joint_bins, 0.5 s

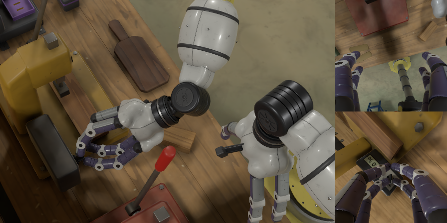R joints 112 2 -125 80 -127 52 135, 1004 42 93, 84 4 -54, -47 55 -69, 0, tips 29 -11 235, 29 13 235, -29 17 235, -29 -17 235. L joints 125 39 -100 100 -62 98 -27, 623 260 283, 0 0 -100, 4 -100 0, 202, tips 29 117 235, 29 -117 235, -29 -117 235, -29 117 235. Torso joints 568. Camera 996 706 1552, -14 -45 -88, -98 20 6

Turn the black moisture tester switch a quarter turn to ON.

113 135 154 122 130 140 197 0 128 127 127 128 128 126 128 122 127 128 133 126 128 128 128 128 128 128 128 255 128 128 128 128 128 128 128 128 128 128 128 128 128
